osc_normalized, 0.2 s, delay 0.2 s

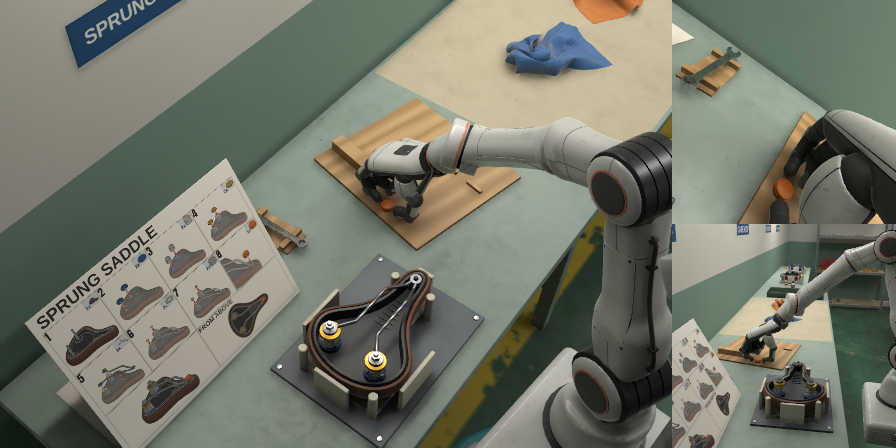R 621 -105 7, 3 1 -100, 100 2 3, 18, tips 24 38 155, 25 94 156, 8 62 105, -14 57 94, -31 56 85. Base. Camera -50 730 1256, 44 -45 -77, -72 -70 -1

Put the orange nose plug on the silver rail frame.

[0.000, 0.005, 0.000, 0.000, 0.000, 0.000, 0.82, -0.001, 0.028, 0.005, 0.003, -0.033, -0.002, 0.000, 0.000, 0.000, 0.000, 0.000, 0.000, 0.000, 0.000, 0.000, 0.000, 0.000, 0.000]
